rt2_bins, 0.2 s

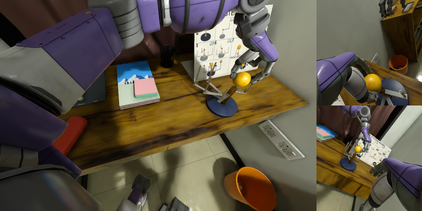R 400 -336 200, 21 15 -97, 79 56 26, 96, tips 15 -12 123, 21 106 124, 4 106 125, -13 107 122. L 585 -69 168, 0 1 -100, -24 97 1, 47, tips 15 -16 124, 24 -77 125, 6 -78 125, -10 -42 57. Base. Head 30 55. Camera 182 36 417, 50 29 -82, 50 -87 0

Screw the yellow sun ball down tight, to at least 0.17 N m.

0 128 128 128 128 128 128 0 128 128 128 128 128 128 128 128 128 128 128 128 128 128 128 127 128 198 120 128 129 128 128 125 128 128 127 128 128 128 128 128 128 128 128 128
